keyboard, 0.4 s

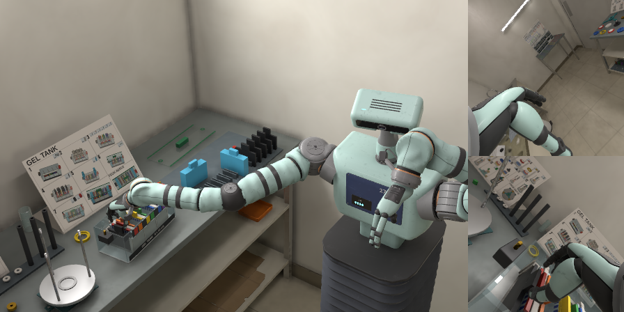R -450 1224 1523, -14 99 7, -86 -15 49, 28, tips 12 11 105, 12 67 106, 5 36 62. L 300 852 997, 0 100 0, 62 0 78, 81, tips 13 10 103, 18 -89 104, 3 -90 105. Base. Camera 2203, -2 54 84, 100 4 0

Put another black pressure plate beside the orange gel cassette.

R> d21 r65 w25 x1 thumb 0 1 0
